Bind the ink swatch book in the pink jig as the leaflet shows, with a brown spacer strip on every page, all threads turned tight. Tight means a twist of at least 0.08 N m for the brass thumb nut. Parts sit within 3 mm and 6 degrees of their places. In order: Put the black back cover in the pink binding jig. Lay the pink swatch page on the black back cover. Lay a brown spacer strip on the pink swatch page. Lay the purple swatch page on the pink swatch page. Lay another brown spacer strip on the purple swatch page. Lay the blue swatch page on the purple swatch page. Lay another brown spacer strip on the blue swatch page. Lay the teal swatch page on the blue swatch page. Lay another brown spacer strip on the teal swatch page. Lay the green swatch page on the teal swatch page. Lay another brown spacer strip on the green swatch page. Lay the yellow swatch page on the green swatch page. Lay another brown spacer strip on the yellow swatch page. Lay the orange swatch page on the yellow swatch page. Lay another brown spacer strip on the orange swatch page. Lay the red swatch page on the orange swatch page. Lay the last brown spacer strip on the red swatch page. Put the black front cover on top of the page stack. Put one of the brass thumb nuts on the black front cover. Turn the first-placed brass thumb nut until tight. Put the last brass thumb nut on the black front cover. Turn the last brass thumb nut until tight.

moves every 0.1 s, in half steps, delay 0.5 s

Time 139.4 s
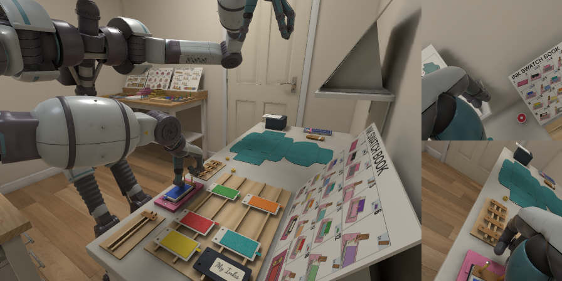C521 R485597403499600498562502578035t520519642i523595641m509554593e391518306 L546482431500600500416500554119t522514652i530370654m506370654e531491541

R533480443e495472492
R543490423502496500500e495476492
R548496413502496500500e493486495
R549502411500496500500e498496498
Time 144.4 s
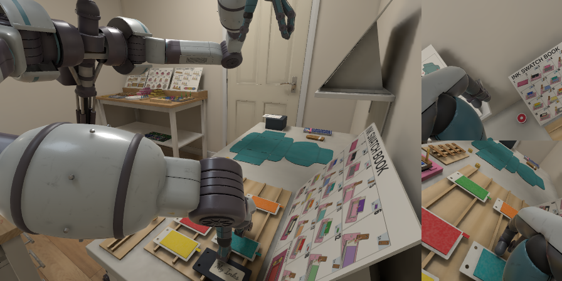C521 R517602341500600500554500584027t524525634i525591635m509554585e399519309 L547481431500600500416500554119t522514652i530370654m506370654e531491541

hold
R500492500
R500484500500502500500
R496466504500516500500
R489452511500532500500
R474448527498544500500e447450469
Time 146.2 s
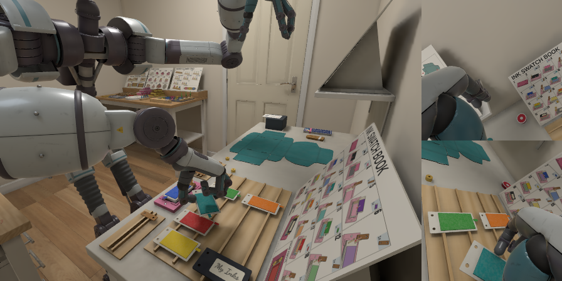C521 R498588363499600499598501521027t525526633i525591635m509555584e375516302 L546481431500600500416500554119t522514652i530370654m506370654e531491541

R455504553496546502500e543556532
R464506544496538502500e543548532
R473512533496528504500
R484512522496518504500
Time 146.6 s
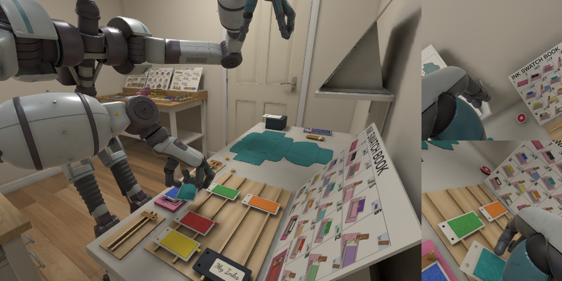C521 R486588377499600498598500480027t525526633i525591635m509555584e373526306 L546481431500600500416500554119t522514652i530370654m506370654e531491541

R491510511498510502500
R496506504
hold
R500502500498500502500
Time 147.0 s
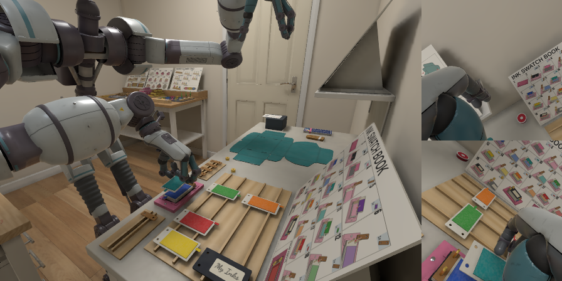C521 R478588388500600498587499451027t525526633i525591635m509555584e380537312 L546481431500600500416500554119t522514652i530370654m506370654e531491541

hold
hold
R505504510
R510506519
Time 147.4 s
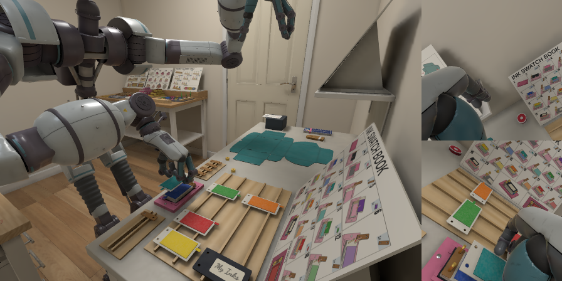C521 R476590390499600497584499446027t525526633i525591635m509555584e383542314 L546481431500600500416500554119t522514652i530370654m506370654e531491541

R510510519500498500500
R507510511
R502510504
R500508500
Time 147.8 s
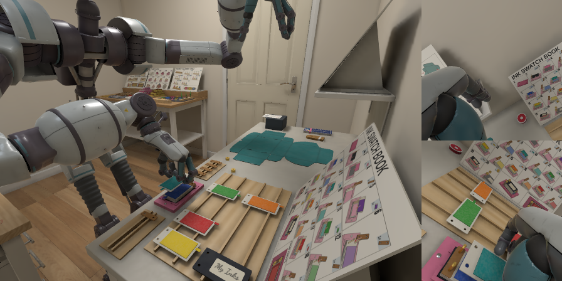C521 R476590390498600496584500445027t525526633i525591635m509555584e384542315 L547482431500600500416500554119t522514652i530370654m506370654e531491541

R500508500
R500510500t499503500i500495499
hold
hold
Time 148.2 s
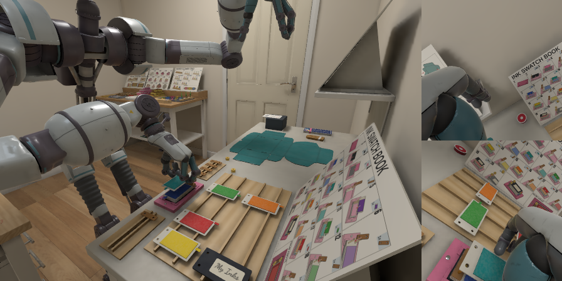C521 R478592393498600496584500446027t525526633i525591635m509555584e387544317 L547482431500600500416500554119t522514652i530370654m506370654e531491541

hold
hold
R500502500500500498500
R500506500
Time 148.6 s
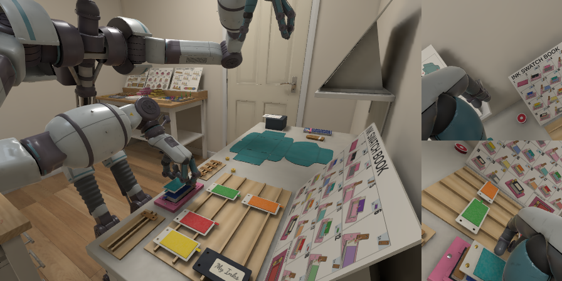C521 R478594393498600496584500446027t524526634i525591635m509555584e386545317 L546481431500600500416500554119t522514652i530370654m506370654e531491541

R498510500
R500510500e498498498
R500510500e498498498
R500498500e498502500
R498498500500500500500
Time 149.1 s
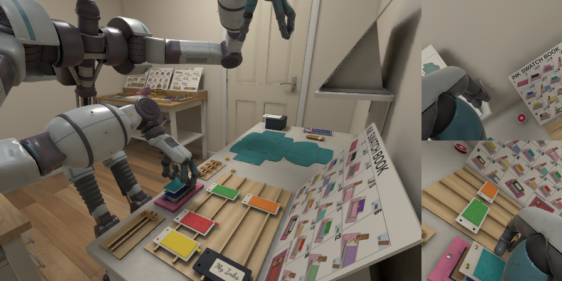C521 R478594393499600496584499446027t524525634i525591635m509555584e386545317 L546481431500600500416500554119t522514652i530370654m506370654e531491541

R500500500
hold
hold
hold
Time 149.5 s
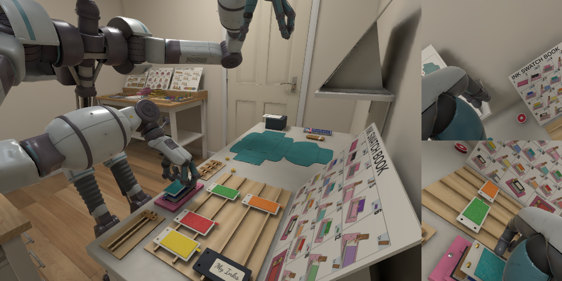C521 R478595393499600497584499446027t524525634i525591635m509555584e385545317 L546481431500600500416500554119t522514652i530370654m506370654e531491541

hold
hold
R500500500498500500500
hold
R500500502
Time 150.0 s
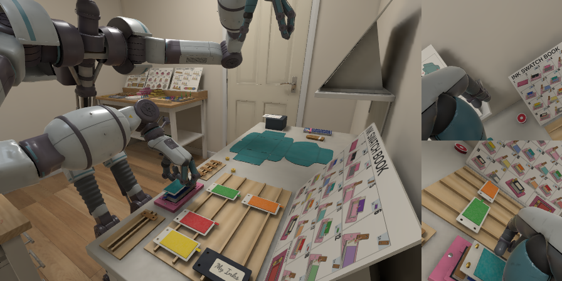C521 R478595393499600497584499446027t524525634i525591635m509555584e385546317 L546481431500600500416500554119t522514652i530370654m506370654e531491541

R498502502
hold
R500502500
R500500500
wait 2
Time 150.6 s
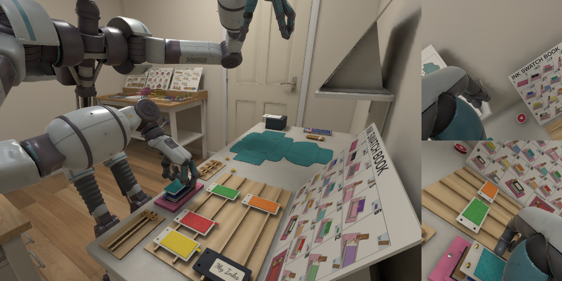C521 R478595393499600496584499446027t524525634i525591635m509555584e385546318 L546481431500600500416500554119t522514652i530370654m506370654e531491541

hold
R500504500
R500508500
R500510500
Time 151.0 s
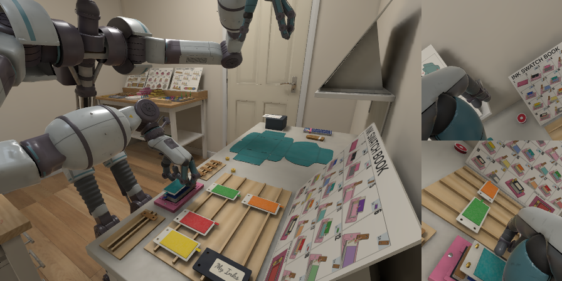C521 R478595393499600496584499446027t524525634i525591635m509555584e385546318 L546482431500600500416500554119t522514652i530370654m506370654e531491541

R500512500
R500500500500500500500
hold
hold
hold
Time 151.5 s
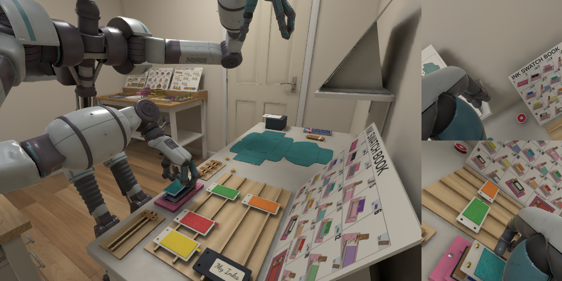C521 R478595393499600496584499446027t524525634i525591635m509555584e385546318 L546481431500600500416500554119t522514652i530370654m506370654e531491541

hold
hold
R500506500500498502500
R500514500
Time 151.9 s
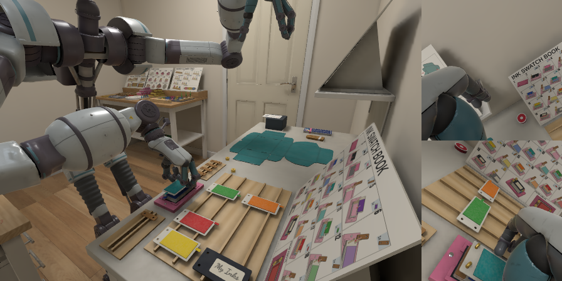C521 R478595393499600497584499446027t524525634i525591635m509555584e385546318 L547482431500600500416500554119t522514652i530370654m506370654e531491541

R500516500
R500516500
hold
hold
hold
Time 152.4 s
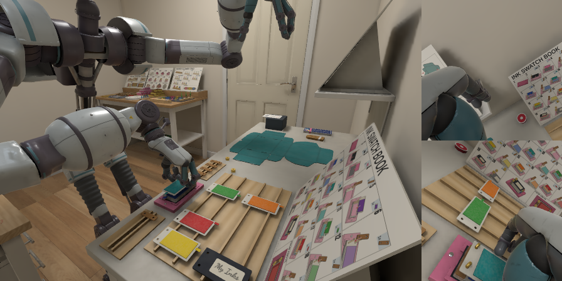C521 R478596393499600497584499446027t524525634i525591635m509555584e385546318 L546481431500600500416500554119t522514652i530370654m506370654e531491541

Rt500502499i500498499
Rt501500500i500499500
Rt500499500i500501500
hold
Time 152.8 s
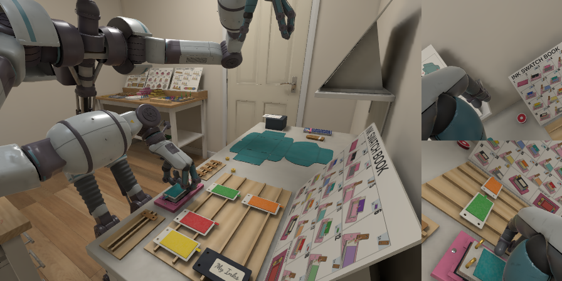C521 R478599393498600497585500447027t524525634i525591635m509555584e384547318 L546482431500600500416500554119t522514652i530370654m506370654e531491541

Rt500498500i500502500
Rt500498500
Rt498496504i499504505m500500501
Rt499498503m500499505
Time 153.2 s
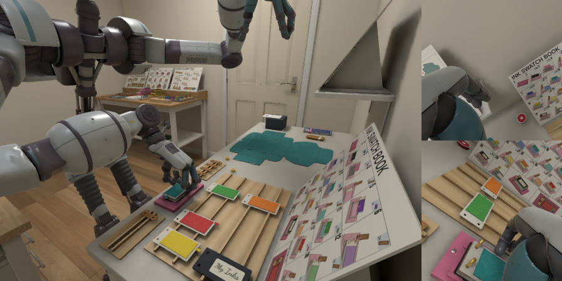C521 R478599393498600497585499447027t524525634i525591635m509555584e384547318 L546481431500600500416500554119t522514652i530370654m506370654e531491541

Rt499499503i499502503m500499506
Rm500500506
R500498500t500500501
R500494500m500500502
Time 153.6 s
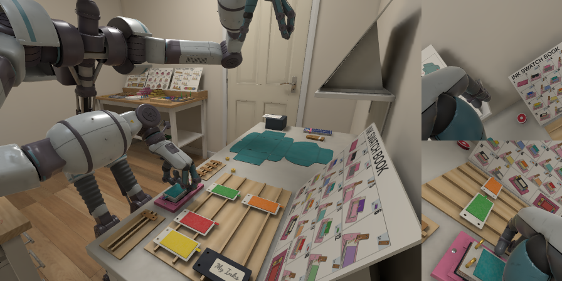C521 R478599393499600497585499447030t524523634i525593636m509555584e384547318 L546481431500600500416500554119t522514652i530370654m506370654e531491541

R500486500t501499500
R500476500m500500501
R498466496500488500500
R493458491500468500500e476448464
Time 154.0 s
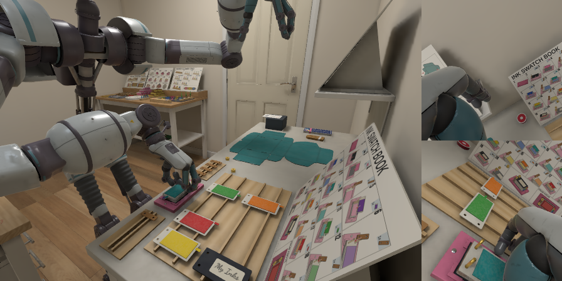C521 R478599393499600497585499447033t523521638i523595640m509554591e384547318 L546481431500600500416500554119t522514652i530370654m506370654e531491541

R486460479502452500500e449426449
R481468468504444502500e424418445
R474478458504442502500e407420451
R471484453504444500500e401420457
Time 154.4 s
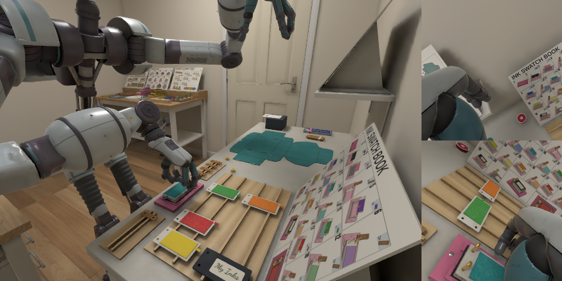C521 R478595393499600497585499447034t523521638i523595640m509554592e385547318 L546482431500600500416500554119t522514652i530370654m506370654e531491541

R469494453504444500500e404422467
R469498453504444502500
R469500451506444501500
R469502451506442501500
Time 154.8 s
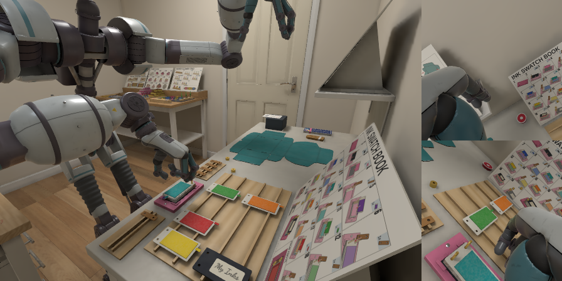C521 R475588388499600496598500480034t524521638i523595640m509554593e376534309 L546482431500600500416500554119t522514652i530370654m506370654e531491541

R473504450504444500500
R475508454504448500500e471446491
R476518460504448502500e489458493
R481528466504448502500
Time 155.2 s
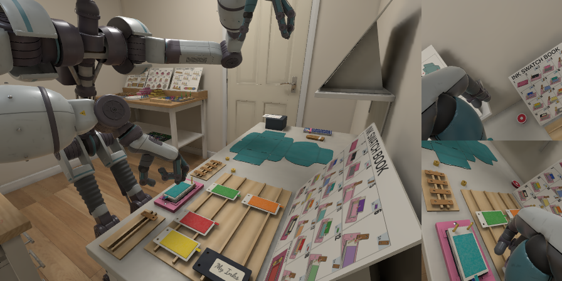C521 R468586379499600496598501520034t524521638i523595640m509554593e358518302 L546481431500600500416500554119t522514652i530370654m506370654e531491541

R485536473504452502500
R492536485504460502500
R497526494502470502500
R500514498
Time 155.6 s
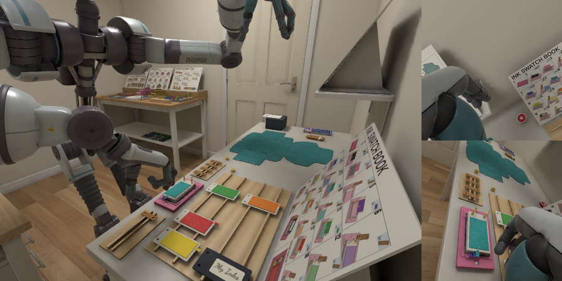C521 R462588370500600498582501557034t524521638i523595640m509554593e347506300 L546482431500600500416500554119t522514652i530370654m506370654e531491541

hold
hold
hold
R500506498t501503495i501497495
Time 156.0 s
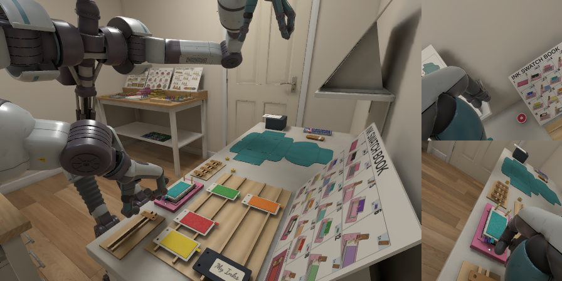C521 R460594365500600500560500580034t524521638i523595640m509554593e348505299 L546481431500600500416500554119t522514652i530370654m506370654e531491541

R502510498t500505495i501495495
R502510498500502500500t500505496i501495496
R502508498i501496499
R500508500t500502500i500495500
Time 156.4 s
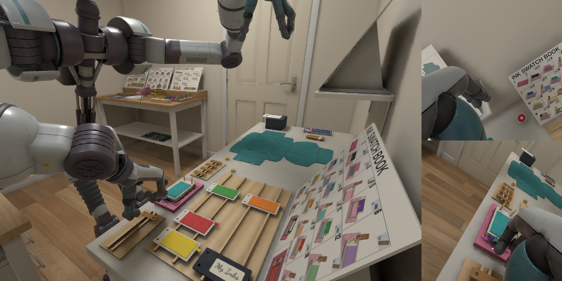C521 R460595365500600500557500582034t524521638i523595640m509554593e350506299 L546481431500600500416500554119t522514652i530370654m506370654e531491541

R500508500i500495500
R500508500t500503500i500495500
R500508500t500505500i500495500
R500508500i500495500
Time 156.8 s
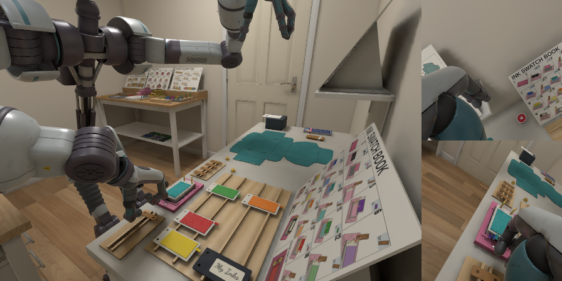C521 R460597365500600500557500582026t524526633i525590635m509554593e350507300 L547482431500600500416500554119t522514652i530370654m506370654e531491541

R500508500t500504500i500495500
R500510500t500503500i500495500
R500510500t500503500i500495500
R500508500t500503500i500495500
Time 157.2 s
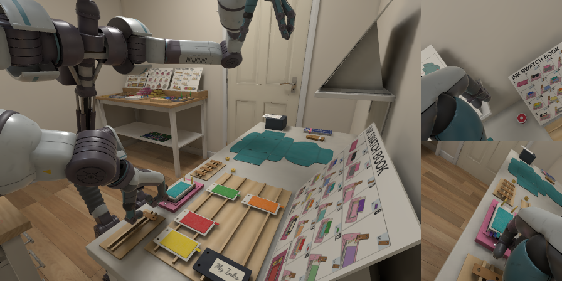C521 R460599365500600500557500582021t524528633i525584635m509554593e351507300 L546481431500600500416500554119t522514652i530370654m506370654e531491541

R500506500t500504500i500495500e504494498
R500506500t500504500i501495500
R500504500t500504500i501495500
R500504500t500504500i501495500
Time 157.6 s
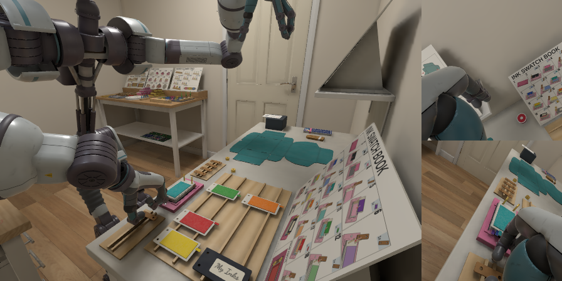C521 R460601365500600500557500582013t524533633i526578635m509554593e351508300 L546481431500600500416500554119t522514652i530370654m506370654e531491541

Rt500504500i500495500
R500500500t500500499i499500500
Rt500502498i500498498m500500499
R500498498t501505497i501496497m500500496
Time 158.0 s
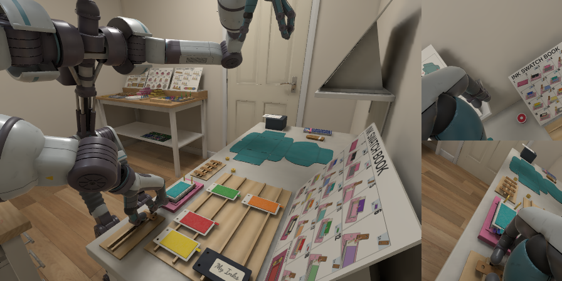C521 R460602365500600500557500582005t524538633i527572635m509554593e352508300 L546482431500600500416500554119t522514652i530370654m506370654e531491541

R500494500t501506498i501495497
R500490500m500500496
R500484500t501507498i501494498m500500496
R502468504m500500496
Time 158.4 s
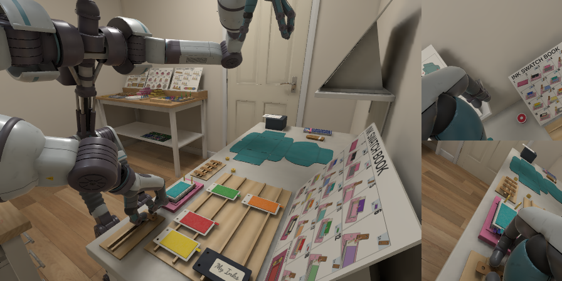C521 R460602365500600500557500582003t524539634i527570636m509554593e352508300 L546481431500600500416500554119t522514652i530370654m506370654e531491541

R509452509m500500496
R523446528500502500500
R539448548t501507497i501494497m500500496
R555466567e574500499
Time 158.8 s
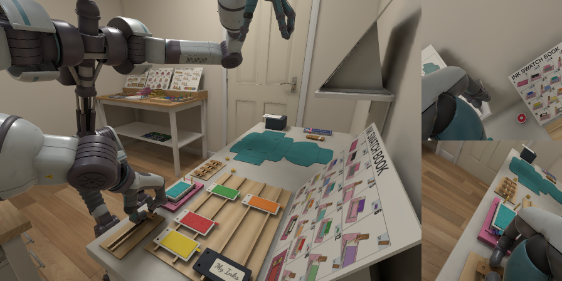C521 R460601365500600500557500582003t524539634i527570635m509555588e351508300 L546482431500600500416500554119t522514652i530370654m506370654e531491541

R562484574500502500500m500500496e591508503
R564496578e595516509
R562500578500502500500e594520513
R557498573500502500500e588518517
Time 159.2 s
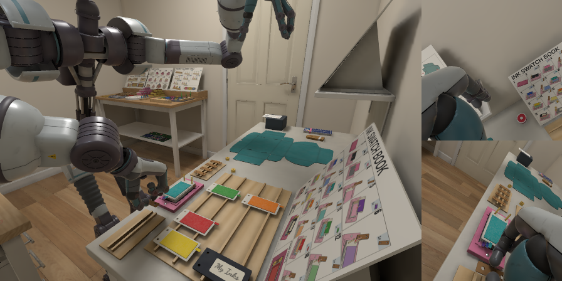C521 R463591368500600500558500581003t524539634i527569636m509555584e352505299 L546481431500600500416500554119t522514652i530370654m506370654e531491541

R551500565m500501499e578516518
R544502554500502498500e564514518
R537506545e552514515
R525508534
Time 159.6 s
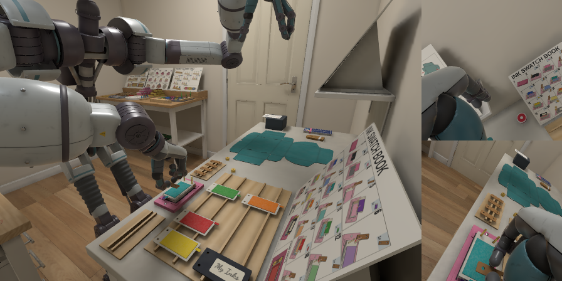C521 R476588384499600500559501581003t524539634i527569636m509555579e370507300 L547482431500600500416500554119t522514652i530370654m506370654e531491541

R516510523
R509508511
hold
R502500502
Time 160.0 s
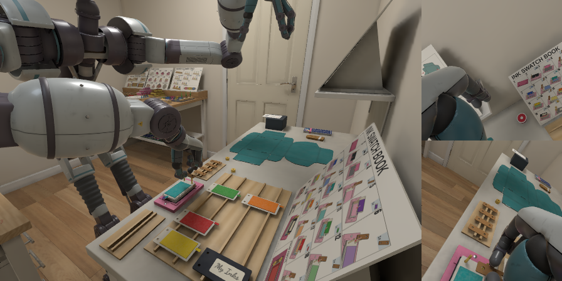C521 R487588397499600500560501580003t524539634i527569636m509556578e387510303 L547482431500600500416500554119t522514652i530370654m506370654e531491541

hold
R500500500
hold
R496500500500502500500
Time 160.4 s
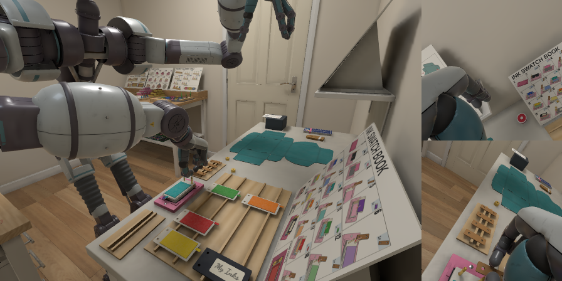C521 R490590401499600500560501580003t524539634i527569636m509556578e394513306 L546481431500600500416500554119t522514652i530370654m506370654e531491541

R482502506500504500500
R469504509498504500500
R471506507
R482508504500502500500
R492508501
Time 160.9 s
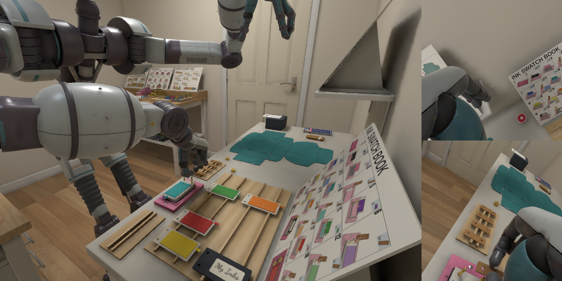C521 R490590401500600500560500580003t524539634i527569636m509556578e394513306 L547482431500600500416500554119t522514652i530370654m506370654e531491541

R498508500500500502500
R500506500
R500508502
hold
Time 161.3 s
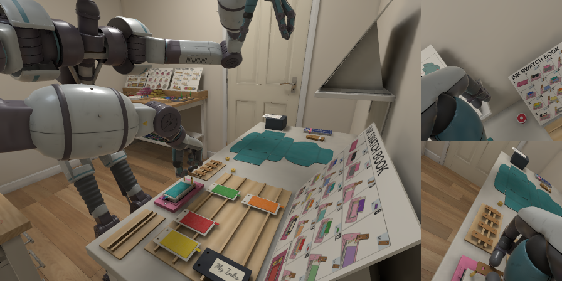C521 R485590402500600499562501578003t524539634i527569636m509556578e391514305 L546481431500600500416500554119t522514652i530370654m506370654e531491541

hold
hold
R502500498
R502502498500500498500
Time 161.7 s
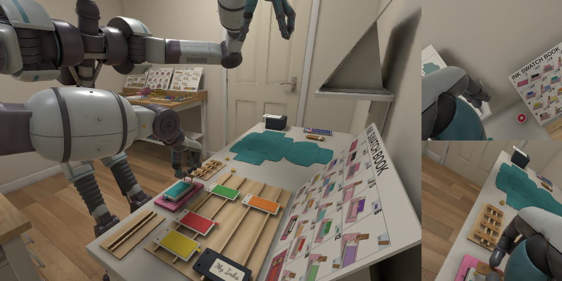C521 R484592403499600499562501578003t524539634i527569636m509556578e390515305 L547482431500600500416500554119t522514652i530370654m506370654e531491541

R502502498
R502502500
R502502502
R500502502
R498502500
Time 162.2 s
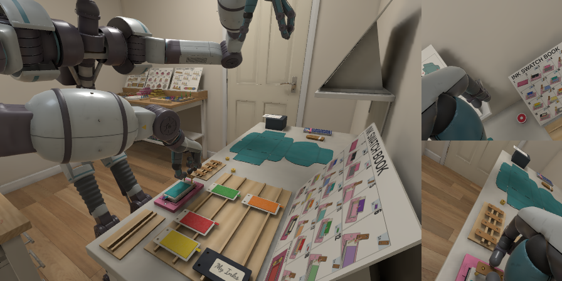C521 R484593403499600499562501578003t524539634i527569636m509556578e390515305 L546481431500600500416500554119t522514652i530370654m506370654e531491541

R500502498
R500504500
R500506500
hold
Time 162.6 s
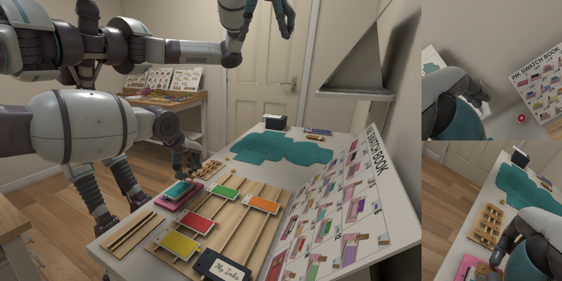C521 R485593402500600499562501578003t524539634i527569636m509556578e390515305 L546481431500600500416500554119t522514652i530370654m506370654e531491541

hold
hold
R500508500
R500514502498498502500e508498501
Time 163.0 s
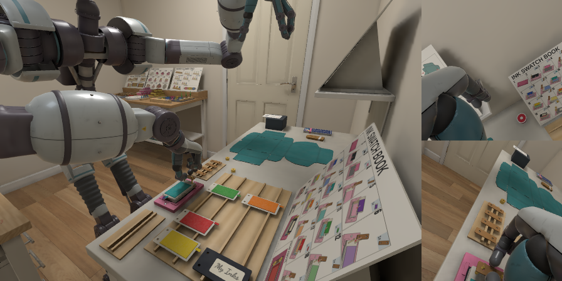C521 R485594402500600499562501578003t524539634i527569636m509556578e390516305 L546481431500600500416500554119t522514652i530370654m506370654e531491541

R500518502e510500503
R502514500
R500512500
hold
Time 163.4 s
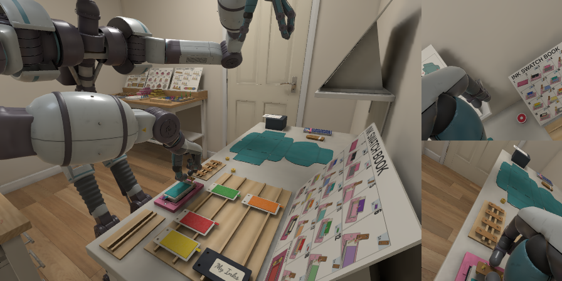C521 R485594402500600499562501578003t524539634i527569636m509556578e390516306 L546481431500600500416500554119t522514652i530370654m506370654e531491541

hold
hold
Rt501505498i501496498
Rt500502499i500498499
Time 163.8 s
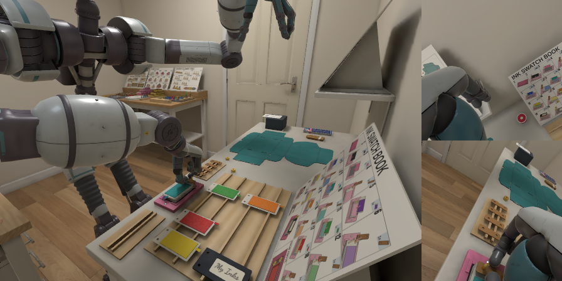C521 R485597403499600498562502579003t524539634i527569636m509556578e391516306 L547482431500600500416500554119t522514652i530370654m506370654e531491541

R500498500t500499500i500501500
hold
Rt500498500i500502500
Rt500497500i499505500m500499504
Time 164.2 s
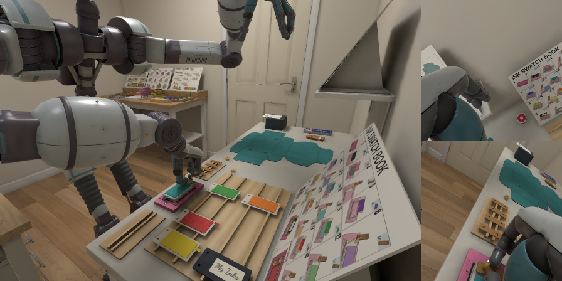C521 R485598403499600498562502579003t524539634i527569636m509556578e391517306 L546481431500600500416500554119t522514652i530370654m506370654e531491541

Rt500495500i499509500m500499507
Rt501493501i499511499m500501509
Rt501491501i499511499m500500508
Rt500490501i498511500m500500507
Rt499490504i499511500
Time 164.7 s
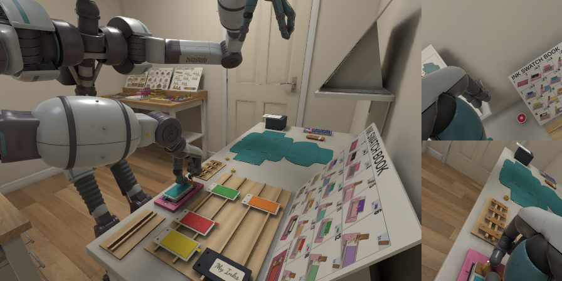C521 R485598403499600498562502579004t524538634i527570636m509556578e391517306 L546481431500600500416500554119t522514652i530370654m506370654e531491541

Rt497491509i498510506m500500503
Rt497494507
Rt499495505
Rt502493503
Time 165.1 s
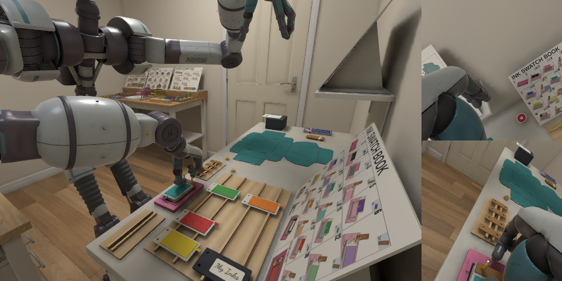C521 R485598403499600498562502579018t524531635i526582635m509555588e391517306 L546482431500600500416500554119t522514652i530370654m506370654e531491541

hold
R500508496t500493501
R498506496t498491502
R498500498t497491502
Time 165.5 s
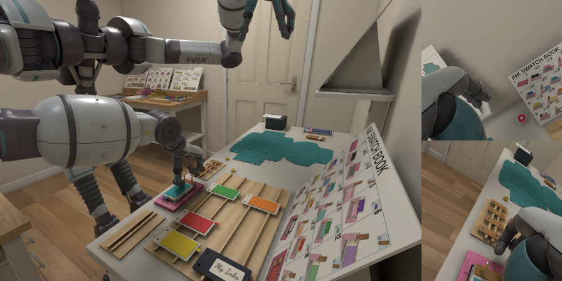C521 R485597403499600498562502579031t523523640i524595640m509555592e392516306 L546481431500600500416500554119t522514652i530370654m506370654e531491541

R498478498t498491502
R502456498
R519450492502498498500t501502499
R541464484502496500500t502506497
